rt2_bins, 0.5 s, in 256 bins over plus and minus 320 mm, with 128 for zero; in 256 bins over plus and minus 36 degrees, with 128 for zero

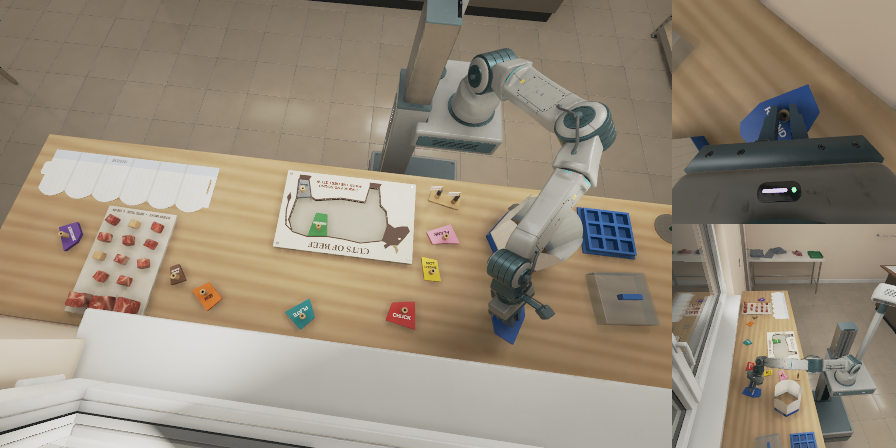R 146 -719 953, 44 -38 -81, -66 -75 -1, 15. Base. Camera -309 -832 1827, -5 34 -94, 99 14 0

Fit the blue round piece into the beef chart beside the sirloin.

0 128 128 128 128 128 128 255 119 128 128
